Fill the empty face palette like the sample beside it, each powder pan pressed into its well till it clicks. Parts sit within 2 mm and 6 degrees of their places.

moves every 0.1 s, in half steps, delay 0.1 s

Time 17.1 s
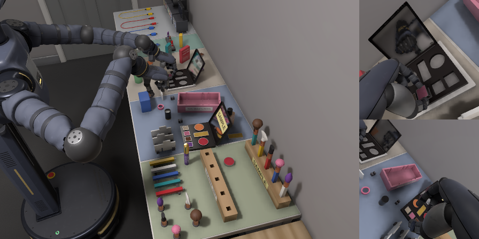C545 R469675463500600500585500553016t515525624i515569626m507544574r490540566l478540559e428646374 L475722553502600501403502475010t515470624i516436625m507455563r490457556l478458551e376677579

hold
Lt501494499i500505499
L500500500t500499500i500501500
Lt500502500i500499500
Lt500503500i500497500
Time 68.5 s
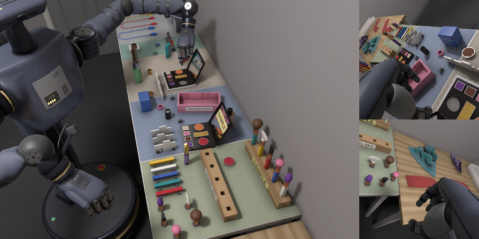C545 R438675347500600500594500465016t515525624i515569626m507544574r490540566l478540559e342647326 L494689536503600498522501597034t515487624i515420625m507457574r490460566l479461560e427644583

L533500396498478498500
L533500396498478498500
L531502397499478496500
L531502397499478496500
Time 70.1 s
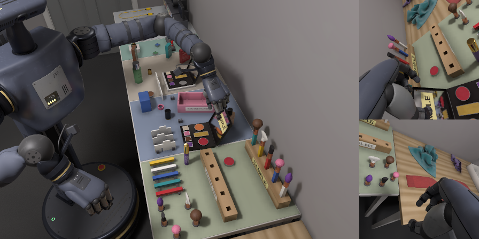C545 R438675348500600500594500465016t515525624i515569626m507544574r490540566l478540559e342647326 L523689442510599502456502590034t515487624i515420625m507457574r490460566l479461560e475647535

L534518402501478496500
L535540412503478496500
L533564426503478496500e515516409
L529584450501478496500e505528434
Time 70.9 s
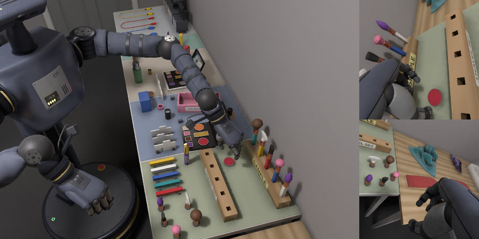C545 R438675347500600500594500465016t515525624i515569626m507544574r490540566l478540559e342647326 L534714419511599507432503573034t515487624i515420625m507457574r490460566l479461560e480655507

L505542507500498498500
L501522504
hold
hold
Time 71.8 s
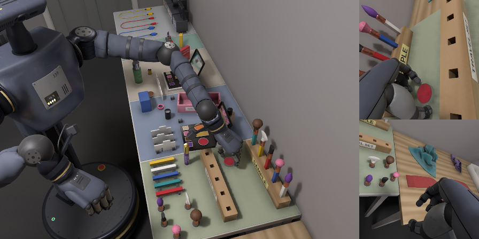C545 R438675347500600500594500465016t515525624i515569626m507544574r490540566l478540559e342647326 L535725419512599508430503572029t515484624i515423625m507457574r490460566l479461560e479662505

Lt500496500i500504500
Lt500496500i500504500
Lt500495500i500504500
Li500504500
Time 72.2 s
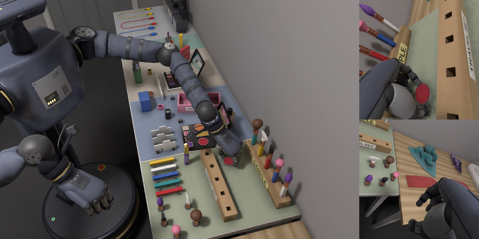C545 R438675348500600500594500465016t515525624i515569626m507544574r490540566l478540559e342647326 L535726419512599508430503572023t514480625i515428625m507457574r490460566l479461560e479662505

Lt501497499i501501500
Lt501494499i501506499m500500499r500500499l500500499
Lt501490498i501510498m500500497r500500497l500500497
Ll501500497
L500496500t501489498m500500497r500500497
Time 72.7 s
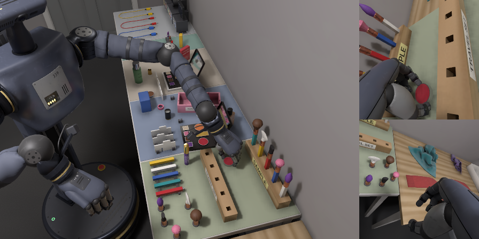C545 R438675347500600500594500465016t515525624i515569626m507544574r490540566l478540559e342647326 L535726419512599508430503572022t515479624i515429625m507456572r491460564l479461558e479662505

L498470498m500500497r500500497l501499497
L497440495m500500497
L493414495500498500500m500500497r499500497l500500498e508456503
L488400496500496502500i502510498m500500497r499500497l500500498e508448503
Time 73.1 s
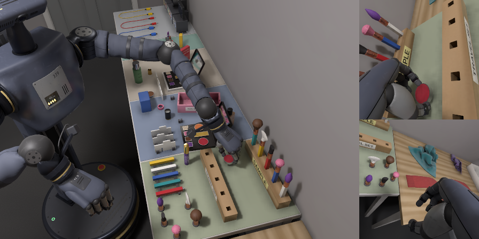C545 R438675347500600500594500465016t515525624i515569626m507544574r490540566l478540559e342647326 L535719419512599508431503572021t515479624i515429625m507456569r491460561l480460555e480659505

L485396506500494502500
L481402522502494500500i501510498m500500497r500499498l500499498
L473422549502496500500
L469444576500496500500
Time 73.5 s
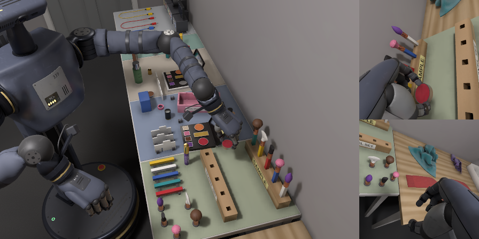C545 R438675347500600500594500465016t515525624i515569626m507544574r490540566l478540559e342647326 L531698420512599508428503569021t515479624i515429625m507456565r490460558l479460553e480649509

L467466592500496500500m500499498r500499499l500499499
L468484601500496502500e479488596
L467496602500494502500
L467500602r500499499
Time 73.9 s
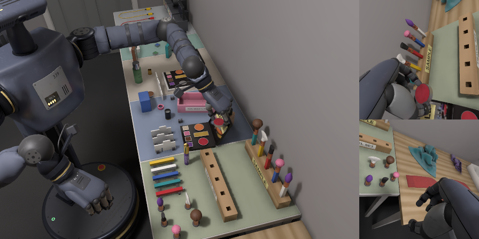C545 R438675348500600500594500465016t515525624i515569626m507544574r490540566l478540559e342647326 L524689442512599508425503566022t515479624i515429625m507455563r490459557l478458551e476645534

L468504601502496502500
L470502601502494502500
L469500603
L467500602500496500500
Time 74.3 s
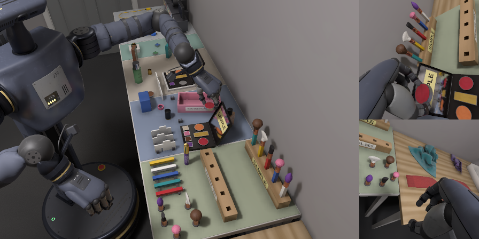C545 R438675347500600500594500465016t515525624i515569626m507544574r490540566l478540559e342647326 L517689461511599509423503564022t515479624i515429625m507455562r490458556l478458551e468646549

L468500601500496500500
L468500601502496502500
L470500601502494502500
L470500601
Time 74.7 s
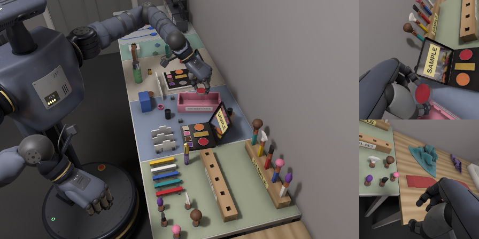C545 R438675348500600500594500465016t515525624i515569626m507544574r490540566l478540559e342647326 L510689484511599510421503562022t515479624i515429625m507455562r490458556l478458551e453646568

L468500601500496500500
L468500601500494500500e406504551
L468500601e405506543
L468502601502496502500e402506537
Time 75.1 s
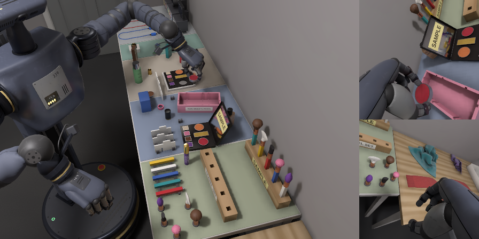C545 R438675348500600500594500465016t515525624i515569626m507544574r490540566l478540559e342647326 L502689509510599510419503558022t515479624i515429625m507455562r490458556l478458551e427647583

L470508601502494502500e401508527
L470516597500496500500e406508519
L473536589500496500500e415504512
L475558579500494500500t500490498r499499499e428500506
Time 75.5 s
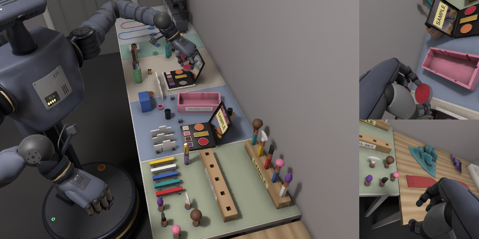C545 R438675348500600500594500465016t515525624i515569626m507544574r490540566l478540559e342647326 L496692530510599511417502555022t515479624i515429625m507455562r490458556l478458551e406648588

Re500504498 L482578560e451502503
Re500502498 L489588539502496502500e476504501
L495584520502496500500e496504499
L497574506e508502499
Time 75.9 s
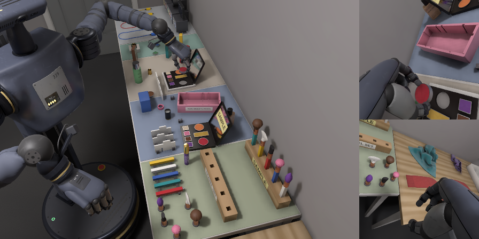C545 R438675347500600500594500465016t515525624i515569626m507544574r490540566l478540559e342647326 L492709542509599511415501552022t514479624i515429625m507455562r490457556l478458551e400649589

L498558500500498500500e512502500
L500540500e510508499
L500520500e504502501
Le500502500
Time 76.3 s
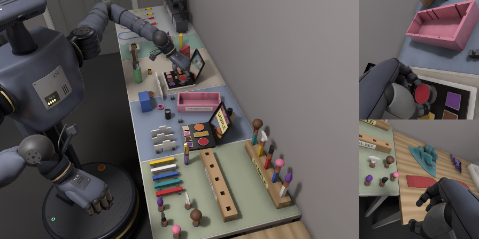C545 R438675347500600500594500465016t515525624i515569626m507544574r490540566l478540559e342647326 L492720542509599512414501551022t514479624i515429625m507455562r490457556l478458551e401650588

hold
hold
L500502498
hold
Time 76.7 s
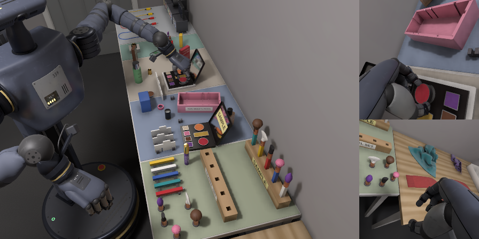C545 R438675348500600500594500465016t515525624i515569626m507544574r490540566l478540559e342647326 L492721542509599512414502551022t514479624i515429625m507455562r490457556l478458551e402650588

L500502498
hold
hold
L498500500
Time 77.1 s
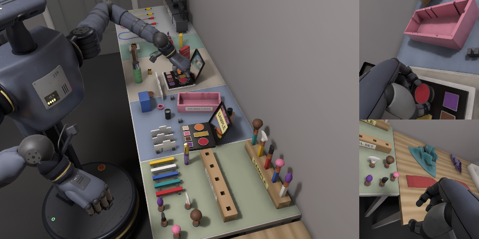C545 R438675348500600500594500465016t515525624i515569626m507544574r490540566l478540559e342647326 L492721542509599512414502551022t514479624i515429625m507455562r490457556l478458551e402650588

hold
L500500500
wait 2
L500502500t500495499i501505499
Lt500501500i500501500
L500502498t500501500i500498500
Lt500502500i500497500
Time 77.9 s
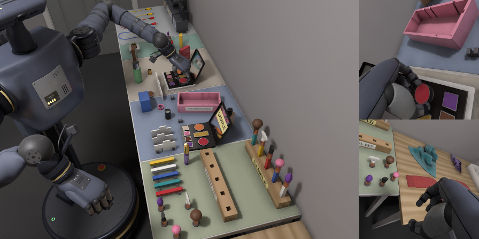C545 R438675348500600500594500465016t515525624i515569626m507544574r490540566l478540559e342647326 L492722542509599512414501551023t514481624i515429625m507455562r490457556l478458551e402650588

Lt500503500i500496500
hold
Lt500501500i500498500m500501504r500501502l500501502
L498496500m500501506r500502506l500501503
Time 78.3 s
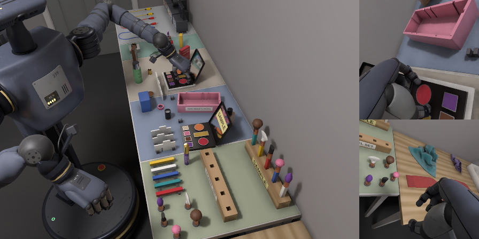C545 R438675347500600500594500465016t515525624i515569626m507544574r490540566l478540559e342647326 L492722542509599512414502551028t514483624i515425625m507455562r490457556l478458551e402650588

L490478499498500500500t501500500i500499500m500500506r500501505l501503504
L478460497496500501500m499500506r500501503l501501505
L460454494493500507500m499500506r500500502
L449454491486500510500r500500502l500500503
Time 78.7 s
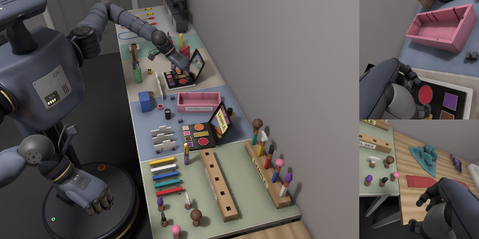C545 R438675348500600500594500465016t515525624i515569626m507544574r490540566l478540559e342647326 L490717541508599510414502551028t515483624i515424625m507456570r490459561l478461556e399649589

L449462491486500510500r500500502e452494497
L459472492489500509500r500500502e462498497
L477486495493502505500r500500502l501500501e480500497
Lr500500502e494502499
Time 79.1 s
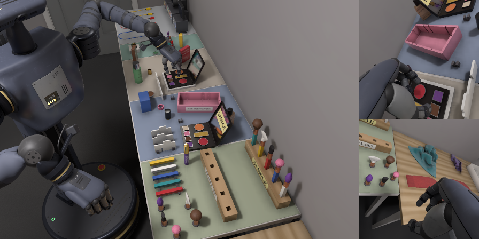C545 R438675348500600500594500465016t515525624i515569626m507544574r490540566l478540559e342647326 L479709539502600501414501551028t515483624i515423625m506456574r490459564l478461559e389647588

L500500500500500502500
Lr500501501
hold
Li500499500
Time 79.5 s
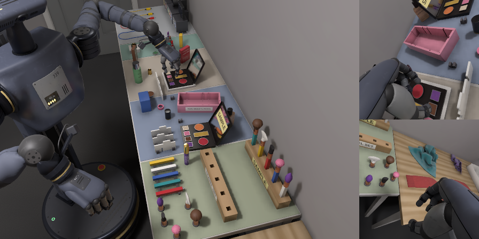C545 R438675347500600500594500465016t515525624i515569626m507544574r490540566l478540559e342647326 L478708539500600500414500552028t515483624i515423625m506456574r490460566l479461559e388647588

Lt516492501i501491500m500500505r500500501
Lt540474494i502469496m499489532r500500517l500502505
Lt551452478i506450484m498446551r497473548l497493528
Lt536438461i510447474m498403529r493421546l487460544
Lt501436455i509470482m500404494r493402515l479424524
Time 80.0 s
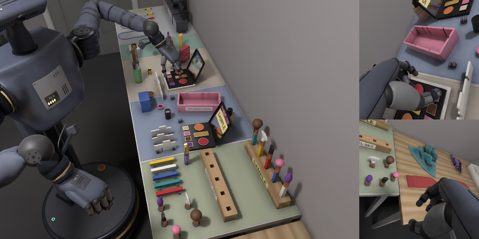C545 R438675348500600500594500465016t515525624i515569626m507544574r490540566l478540559e342647326 L478709539500600500414500552027t555460619i517392621m505444609r490459589l481462569e388647588

Lt485457468i506488490m501443476r496424484l483430500
Lt489482487i502496495m501489492r500476488l493464489
Lt496500501i497507506m500508506r500497497l498489492
Lt498515510i491537523m499543520r501525514l500504503
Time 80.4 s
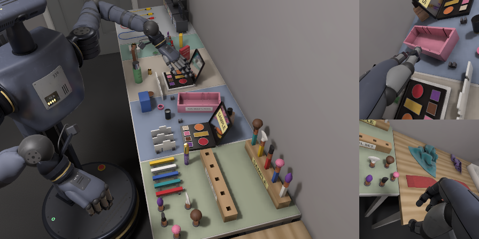C545 R438675348500600500594500465016t515525624i515569626m507544574r490540566l478540559e342647326 L478709539500600500414500552027t559397574i526361601m505350606r483361604l459386593e388647588

Lt489529514i491569527m500586501r503567509l506534512
Lt477540508i496578514m502590465r506591475l516569496
Lt469543496i499552502m502557453r506567450l517566466
Lt477528494i500523497m502517469r503528456l506539457
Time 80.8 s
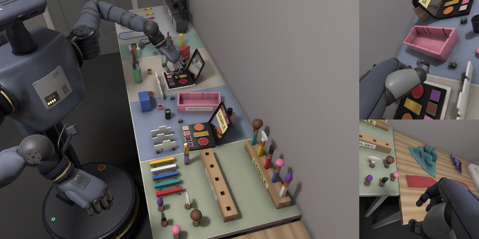C545 R438675348500600500594500465016t515525624i515569626m507544574r490540566l478540559e342647326 L478709539500600500414500552000t541431588i517436628m505450598r488448601l473440599e388647588

Lt486517494i500506499m500503490l505509474
Lt495504498i500504499m500501494r500501493l504500494
L500504500t499502499i500502499m500500495r500500496l501499497
L500522500t498502499i500504499
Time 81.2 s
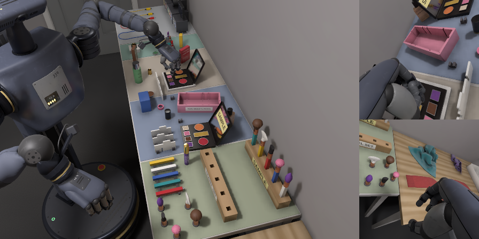C545 R438675348500600500594500465016t515525624i515569626m507544574r490540566l478540559e342647326 L478709539500600500414500552000t523454581i517448626m506457578r490460569l477462563e388647588

L500540500t498502499
L500546500l500500499
L500544500
L500536502t499500500e508512499
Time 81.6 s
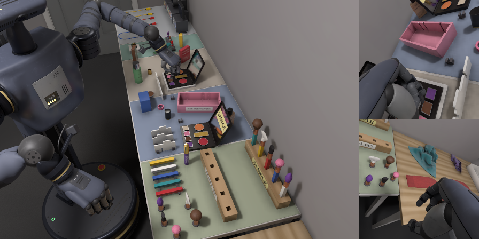C545 R438675348500600500594500465016t515525624i515569626m507544574r490540566l478540559e342647326 L478716539500600500414500552000t522456580i517452625m506456575r490460566l478461560e390647588

L500528502
L500526500
L498530500
L496530501
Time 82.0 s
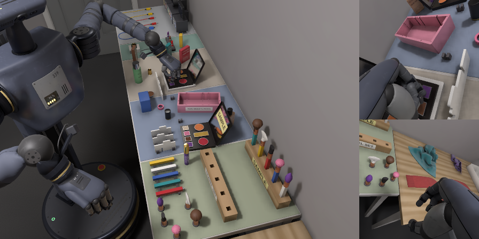C545 R438675347500600500594500465016t515525624i515569626m507544574r490540566l478540559e342647326 L479721539502600500414502552000t521456580i518456623m506456575r490460566l478461560e392649588

Li499495502
Li499494502
hold
L491524505
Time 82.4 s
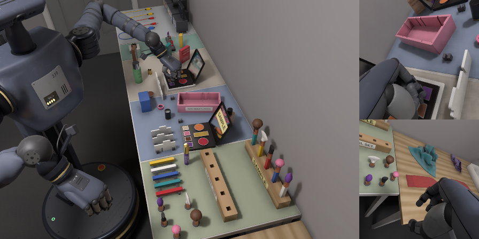C545 R438675347500600500594500465016t515525624i515569626m507544574r490540566l478540559e342647326 L479722539502600500414502552000t521456580i518457623m506456575r490460566l478461560e392649588

L492508503i498491503
L493490507i498491503
L490484531500500502500i499493502e470494498
L487486551i500498501e462500495
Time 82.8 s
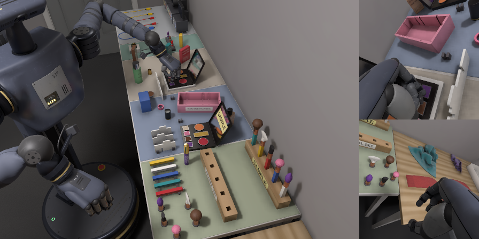C545 R438675348500600500594500465016t515525624i515569626m507544574r490540566l478540559e342647326 L478721539500600500414500552000t521456580i517451625m506456575r490460566l478461560e391648588

L489502537i500503499e476500497
L496518514
L502528502i500503499
L502530500
